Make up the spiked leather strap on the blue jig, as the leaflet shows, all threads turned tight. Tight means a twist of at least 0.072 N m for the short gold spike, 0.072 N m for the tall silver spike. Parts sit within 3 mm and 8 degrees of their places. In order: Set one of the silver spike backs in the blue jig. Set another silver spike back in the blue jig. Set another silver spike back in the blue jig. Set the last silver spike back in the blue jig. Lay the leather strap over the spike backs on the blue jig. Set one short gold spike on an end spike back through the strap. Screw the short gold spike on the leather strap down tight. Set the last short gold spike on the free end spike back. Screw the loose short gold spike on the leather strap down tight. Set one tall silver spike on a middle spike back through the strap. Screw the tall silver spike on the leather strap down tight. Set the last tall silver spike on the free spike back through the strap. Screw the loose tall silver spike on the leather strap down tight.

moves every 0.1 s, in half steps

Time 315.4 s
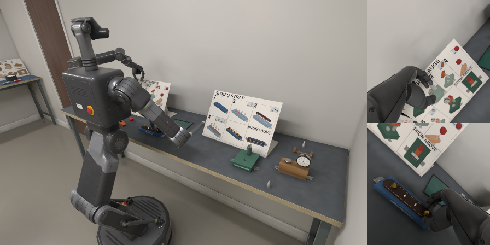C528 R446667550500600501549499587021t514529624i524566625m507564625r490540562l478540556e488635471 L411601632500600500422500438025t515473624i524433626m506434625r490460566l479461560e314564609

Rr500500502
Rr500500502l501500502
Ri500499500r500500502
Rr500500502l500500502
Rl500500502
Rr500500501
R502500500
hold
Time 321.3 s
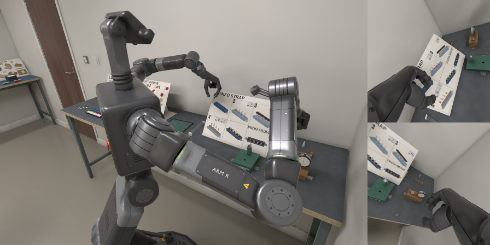C528 R588601406500600501577499563024t515528624i524566626m507567625r490540566l478539560e547598331 L536601520500600500401500484025t515473624i524433626m506434625r490460566l479461560e439564548

R496498504
hold
hold
hold
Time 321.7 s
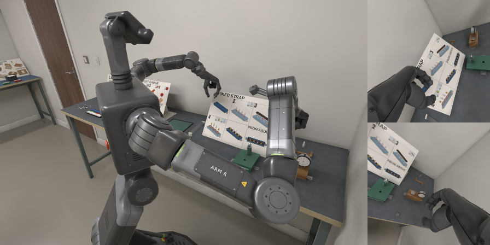C528 R587601407500600500577500563024t515528624i524566626m507567625r490540566l478539560e546599331 L535601522500600500401500484025t515473624i524433626m506434625r490460566l479461560e439564548

hold
hold
hold
hold
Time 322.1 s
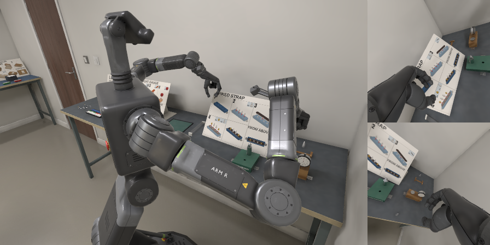C528 R587601406500600500578500563024t515528624i524566626m507567625r490540566l478539560e546599331 L536601521500600500401500484025t515473624i524433626m506434625r490460566l479461560e439564548

L507508480500504500500t500502500i500498500m500498500
L518518457500508500500
L530532426500514500500
L540538407500520500500
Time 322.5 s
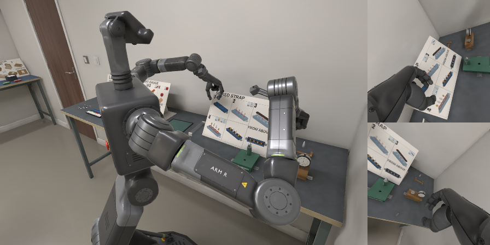C528 R587601406500600500577500563024t515528624i524566626m507567625r490540566l478539560e546599331 L539604514500600500401500489028t515475624i524432626m506432625r490460566l479461560e445564547

L546542396500522500500
L546540396500522500500e586506473
L545538395500520500500e584504470
L545536395499520499500
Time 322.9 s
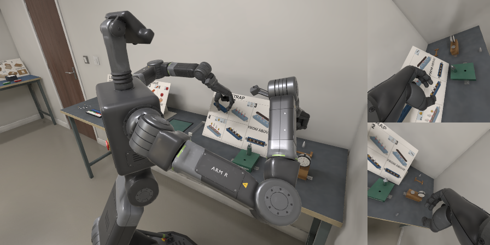C528 R587601406500600500577500563024t515528624i524566626m507567625r490540566l478539560e546599331 L549613494499600500400499503028t515475624i524432626m506432625r490460566l479461560e461566543

L545536395499520499500
L545536395499522499500
L546538393500522500500
L546540393501522499500e581518440
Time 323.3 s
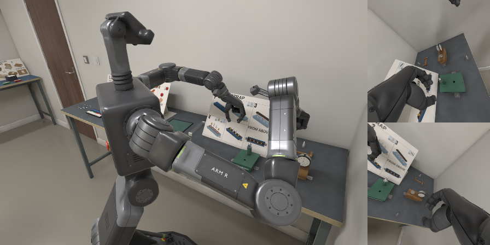C528 R587601406500600500578500563024t515528624i524566626m507567625r490540566l478539560e546599331 L558620474499600500402499518028t515475624i524432626m506432625r490460566l479461560e478570534

L546540396500522497500e575516437
Re499498499 L543540399500520497500
L543542399499520499500
L543542399499522499500
